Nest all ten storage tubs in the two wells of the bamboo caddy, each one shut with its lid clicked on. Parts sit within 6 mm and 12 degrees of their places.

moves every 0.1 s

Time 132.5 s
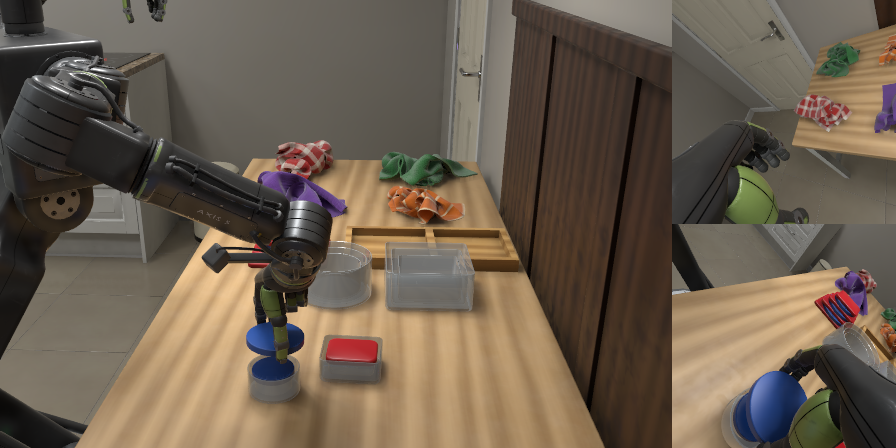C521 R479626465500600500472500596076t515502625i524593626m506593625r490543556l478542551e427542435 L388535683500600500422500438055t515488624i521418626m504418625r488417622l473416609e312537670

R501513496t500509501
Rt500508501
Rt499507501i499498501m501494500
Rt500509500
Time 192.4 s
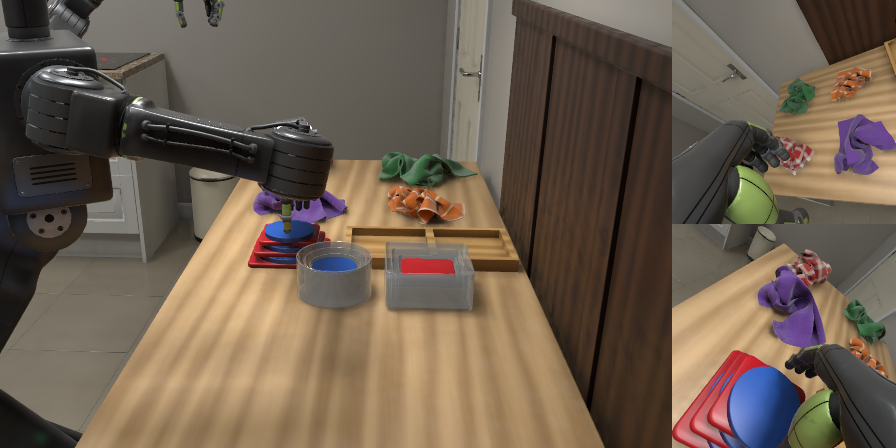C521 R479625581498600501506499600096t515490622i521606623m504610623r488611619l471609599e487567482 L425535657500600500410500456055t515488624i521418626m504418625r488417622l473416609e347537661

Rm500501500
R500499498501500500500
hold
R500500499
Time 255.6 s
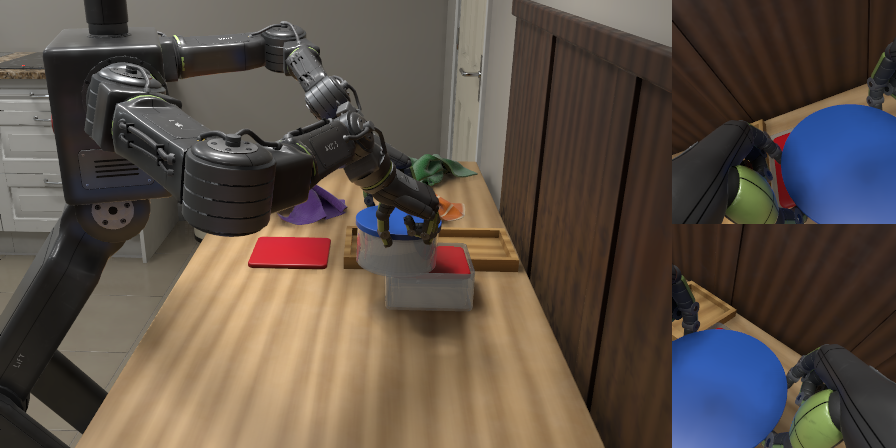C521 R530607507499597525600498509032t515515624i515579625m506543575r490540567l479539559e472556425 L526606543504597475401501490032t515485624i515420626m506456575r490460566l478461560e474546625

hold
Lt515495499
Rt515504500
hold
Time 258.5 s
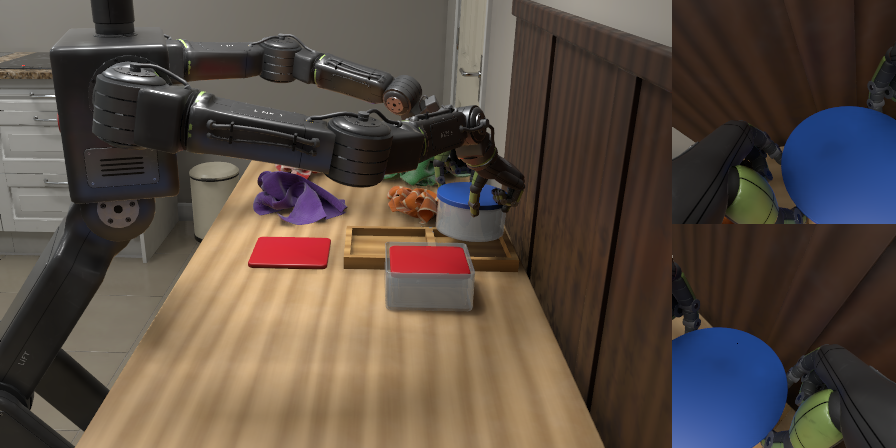C521 R577617565494597523596499529032t515515625i515580626m506543575r490540567l479539559e506565489 L565616600508597475405501470032t514486625i515421625m506456575r490460566l478461560e469554638

R495511508 L500511490
R494502507 L500501490
Lt513494499
hold
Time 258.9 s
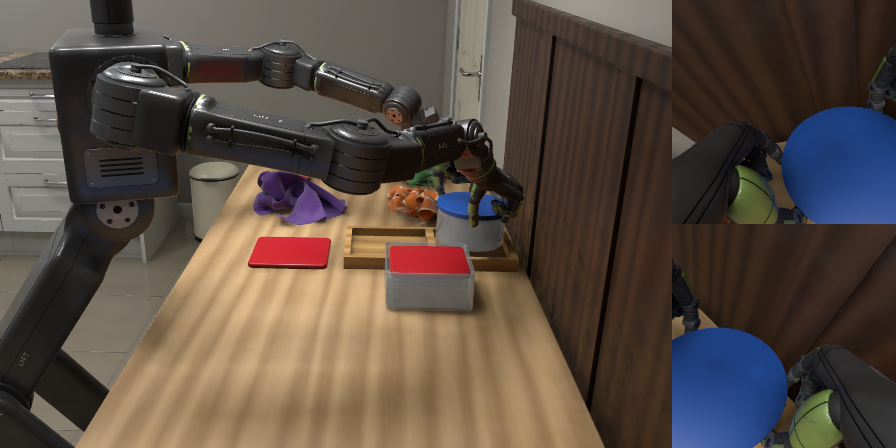C521 R577621565495597523596498529032t515515624i515580626m506543575r490540567l479539559e506567489 L565620600509597476405501470032t514486624i515421625m506456575r490460566l478461560e469557638

Rt511503500 L501497491
R495497508501500498500 L500499490499499497500
R494499508501500496500t511502500i501495499 L499502490499500495500
R494503508 L499505490t513493500
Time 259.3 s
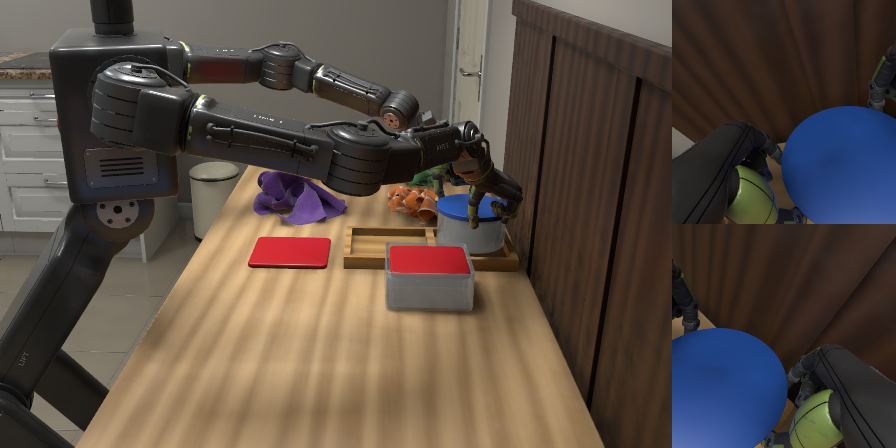C521 R577622565498597523596495529032t515514624i515579625m506543575r490540567l479539559e506567489 L565621600512596476405505470032t514486624i515421625m506456575r490460566l478461560e468558638

R494507508 L500508491498500498500
R494510508 L501509491
R495510509 L500509491e506505491
R495504509i502496500 L500504490
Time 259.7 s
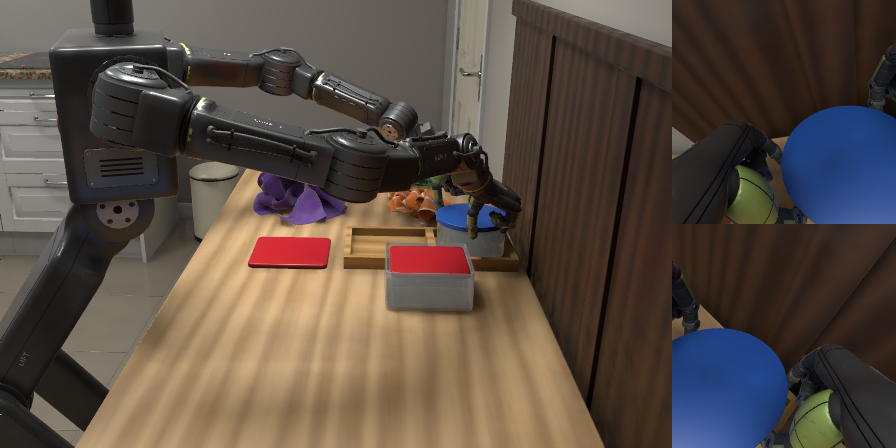C521 R578627565498597523596495529032t515514624i515578625m506543575r490540567l479539559e505570489 L565626600513596476405505470032t514486625i515421625m506456575r490460566l478461560e468560638

Li501504500
Rt511503500
Ri502497500 L500498491
Ri502497501 Li501504500
R495498508 L500498492
R495498506t510500501i501499501 L500498493t513496499i501501500
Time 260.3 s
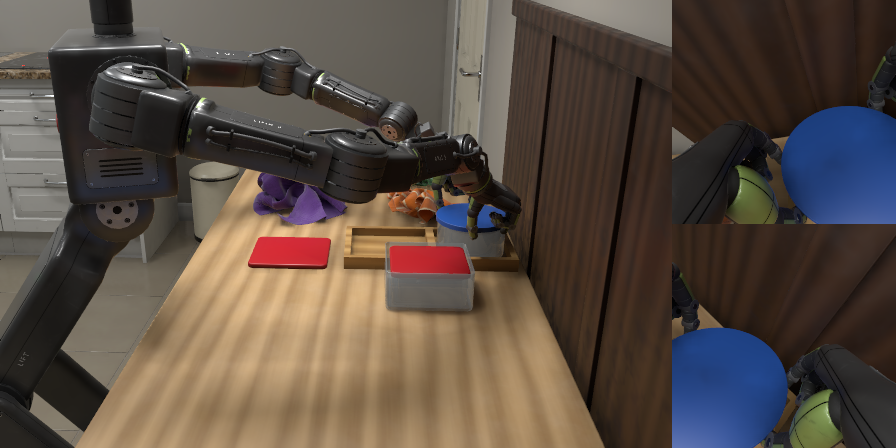C521 R578627565498597523596495529032t515514624i515579626m506543575r490540567l479539559e505570490 L565626600513596476405505470032t514485625i515421626m506456575r490460566l478461560e468560638

R496498502i501500500 L498498497t513497499i501500500
R498498498t510499500 L497498501
R500498496t509499500 L497498504t511498499
R500497494 L497497504t508500500i499498500
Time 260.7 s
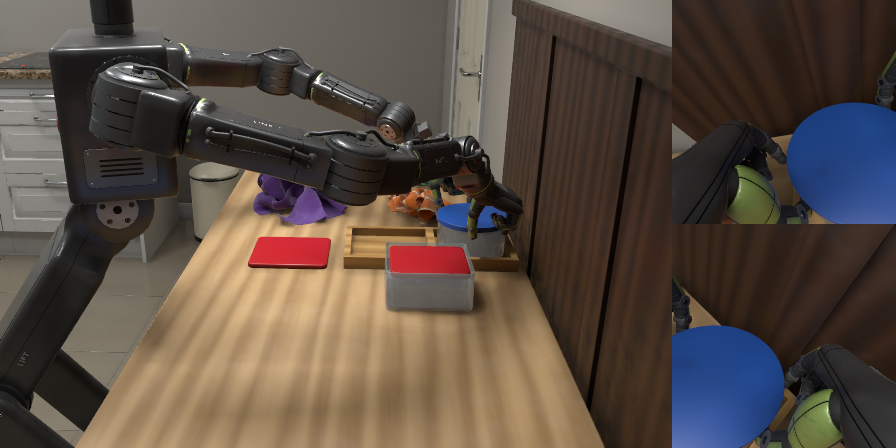C521 R578627563498597524595495529033t521513625i516580626m506543575r490540567l479539559e505570488 L565627602513596475405505470030t523484624i516421626m506456575r490460566l478461560e467560639

Rt503499500i499502500 L497497502t504501500
R499498498t501498500 Lt502502501i499498500
Rt499498500 Lt501502501
Rt498499500 L499498500t499503501
Rt496499500 Lt498503500
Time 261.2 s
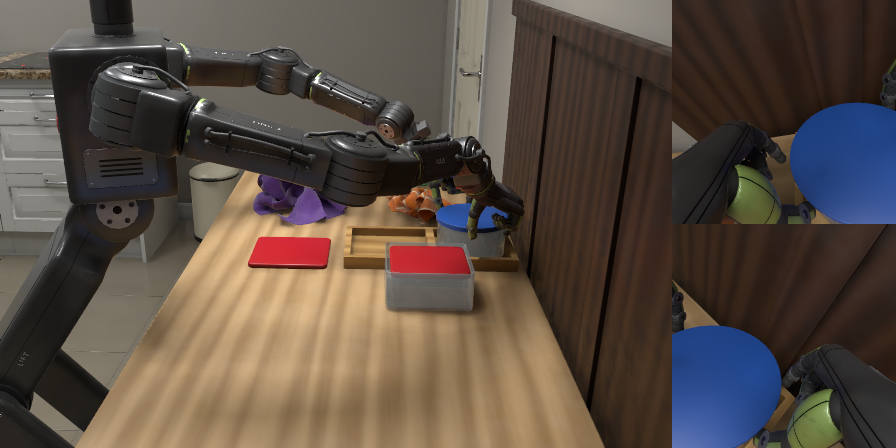C521 R578627563498597524596495529036t522512625i515581626m506543575r490540567l479539559e505570487 L564626603513596474405505470034t524486625i515419626m506456575r490460566l478461560e467560640

Rt495500500 Lt496502500
R499495499t495500500 L499495500t493501500
R498488499 L498489500t493500500
R498481499 L498482500
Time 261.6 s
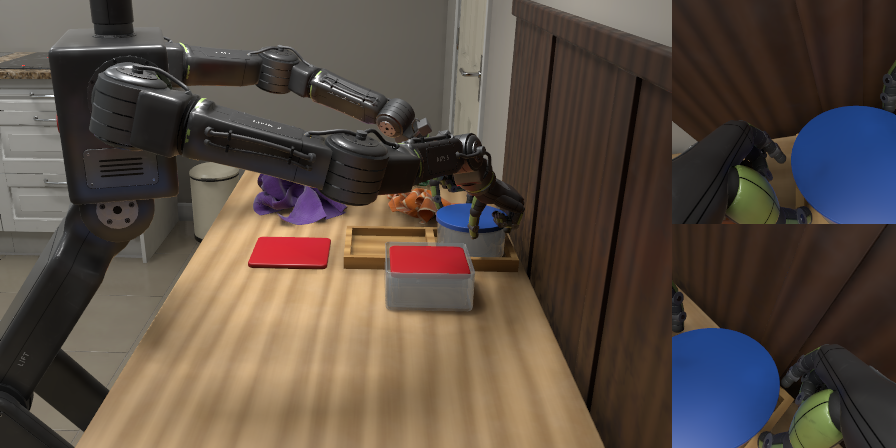C521 R578626563498597524596495529036t516512625i515581626m506543575r490540567l479539559e505570487 L564625603513596474405505470036t519488625i515419626m506456575r490460566l478461560e467559640

R499477499e503487499 L498477500
R499480499 L499480499
R499490499 L499490499
R499497500
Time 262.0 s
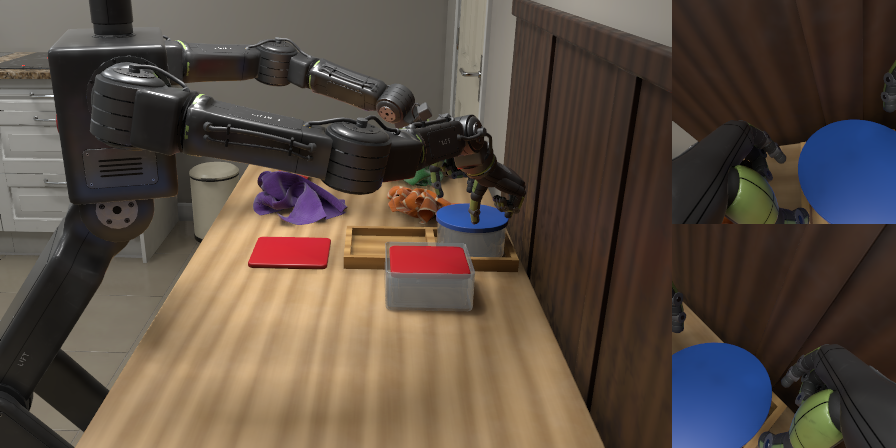C521 R578618562498597524596495529036t516512625i515581626m506543575r490540567l479539559e506565485 L564617603513596475405505470036t515488625i515419626m506456575r490460566l478461560e466556642

hold
hold
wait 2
R498498499 L498498499
hold
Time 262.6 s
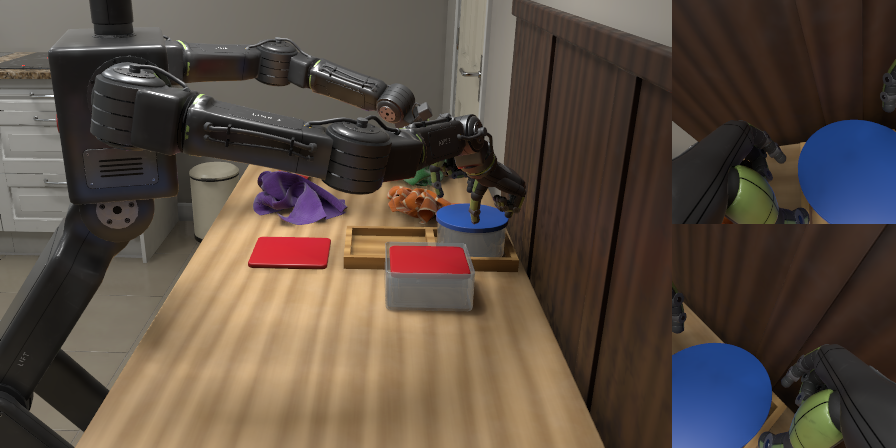C521 R578618563498597524596495529036t516512625i515581626m506543575r490540567l479539559e506565485 L564617602513596474405505470036t515488625i515419626m506456575r490460566l478461560e466556642

R498499500
R498499500
hold
B499499500
B493494500
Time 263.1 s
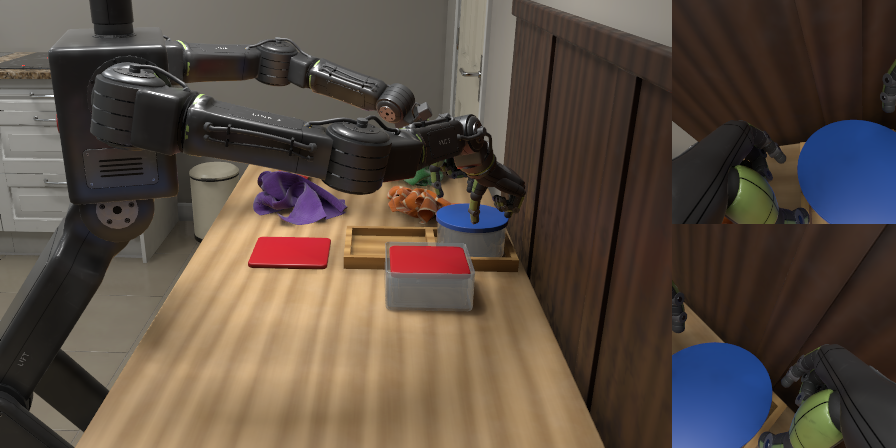C521 R578618562498597524596495529036t516512625i515581626m506543575r490540567l479539559e506565485 L564617602513596474405505470036t515488625i515419626m506456575r490460566l478461560e466556642

L498499499 B482484500
B470474500
B464469500
B465469500
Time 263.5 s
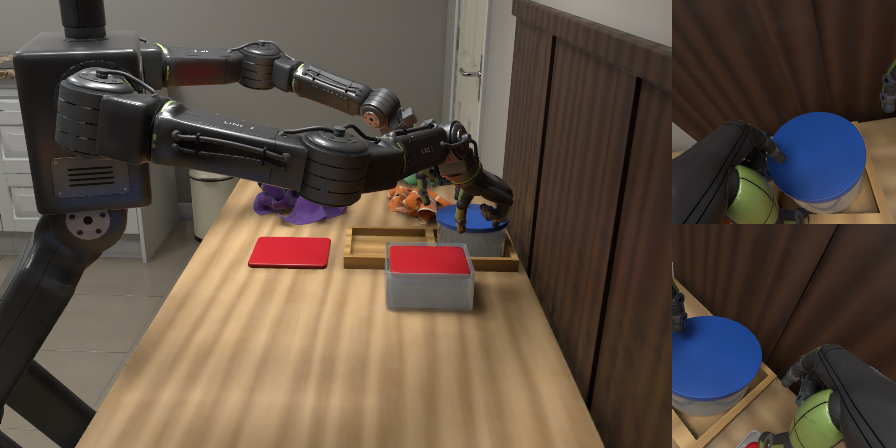C521 R567617547498597524596495529036t516512625i515581626m506543575r490540567l479539559e497565472 L554617587514596475405506470036t515488625i515419626m506456575r490460566l478461560e458555630

B472475500
B483485500
hold
hold
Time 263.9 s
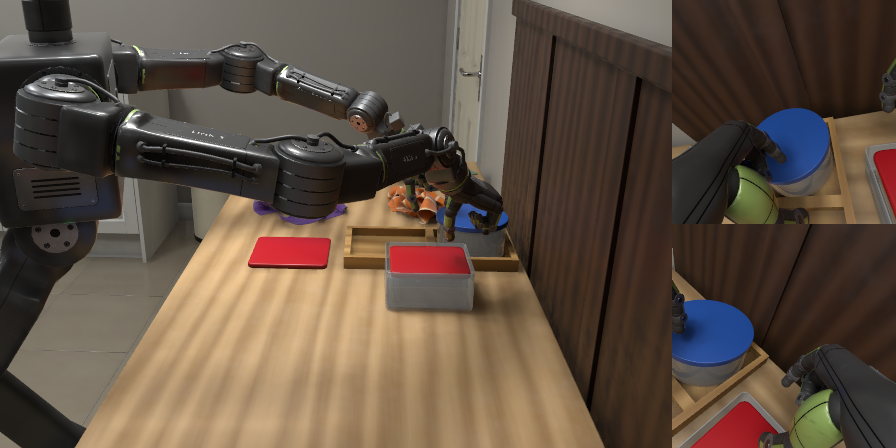C521 R563617541498597525596495529036t516512625i515581626m506543575r490540567l479539559e491566465 L549617580513596475405505470036t515488625i515419626m506456575r490460566l478461560e452556620

hold
hold
hold
hold
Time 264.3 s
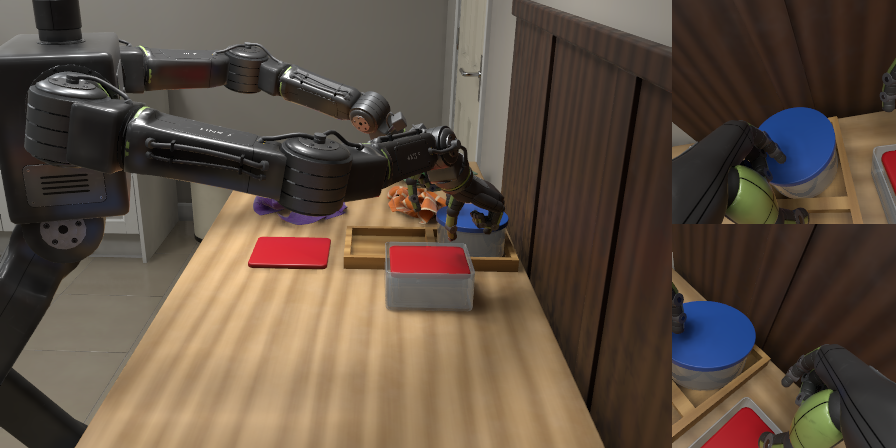C521 R563617541498597524596495529036t516512625i515581626m506543575r490540567l479539559e491565464 L550617581513596474405505470036t515488625i515419626m506456575r490460566l478461560e452556621

hold
hold
hold
hold
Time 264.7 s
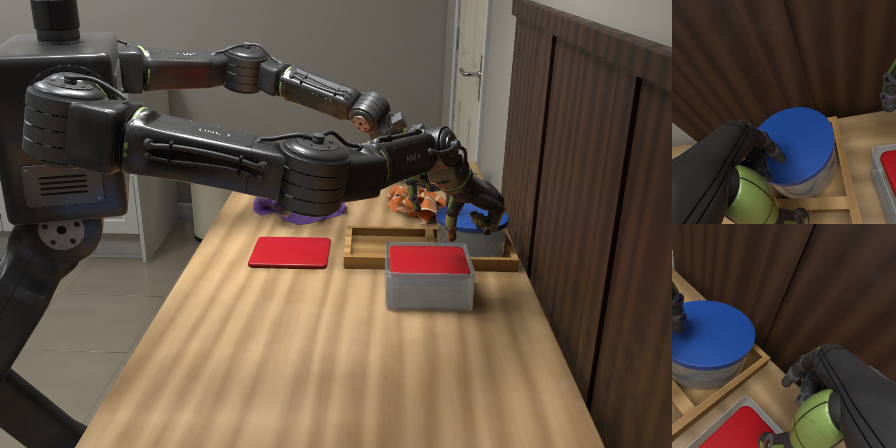C521 R563618541498597524596495529036t516512625i515581626m506543575r490540567l479539559e491565464 L550618581513596475405505470036t515488625i515419626m506456575r490460566l478461560e452556620

R489498501500501500500t500501500i500498500r500500499 L491498502500501500500t500498500i500503500
R479497502500503500500t500510499i501490499m500500498r500500498l500501499 L481498505500502500500t500491499i501510499m500500498r500500498l501500498
R464497505500504500500t500503499i500496499m500500499r500500499l500501500 L469498511500504500500t500496499i501504499m500500499r500500499l501500499
R452498508500506500500t500513498i501488498m500500498r500500498l500501499 L459499514500506501500t500500499i500499500r499500500
